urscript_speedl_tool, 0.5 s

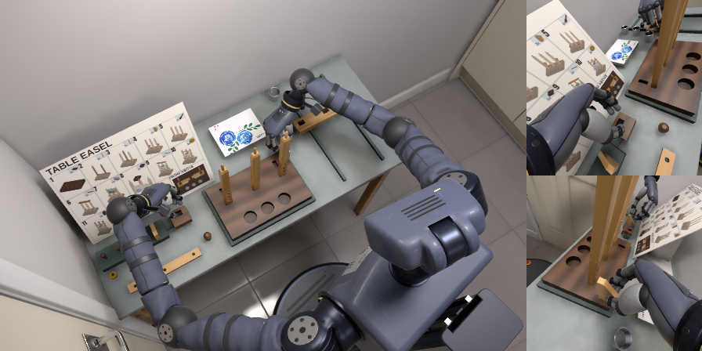R 75 1308 645, 17 94 -30, -86 0 -50, 7, tips 15 36 124, 24 57 125, 7 57 125, -10 42 56, -22 41 51. L -239 1288 438, 32 94 -14, -18 -9 -98, 26, tips 15 -26 124, 24 -67 126, 6 -67 125, -10 -40 66, -21 -39 59. Base. Camera 1405, 1 92 39, 100 -1 0

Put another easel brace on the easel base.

speedl(in_tool([0.000, 0.000, 0.000, 0.00, 0.00, 0.00]), a=5) # right
rq_move(255) # right
set_thumb([0.000, 0.000, 0.000]) # right
set_index([0.000, 0.000, 0.000]) # right
set_middle([0.000, 0.000, 0.000]) # right
set_ring([0.000, 0.000, 0.000]) # right
set_little([0.000, 0.000, 0.000]) # right
speedl(in_tool([-0.047, 0.042, 0.004, -0.05, -0.27, 0.65]), a=5) # left
rq_move(186) # left
set_thumb([0.000, 0.000, 0.000]) # left
set_index([0.000, 0.000, 0.000]) # left
set_middle([0.000, 0.000, 0.000]) # left
set_ring([0.000, 0.000, 0.000]) # left
set_little([0.000, 0.000, 0.000]) # left
set_base([0.000, 0.000, 0.000])
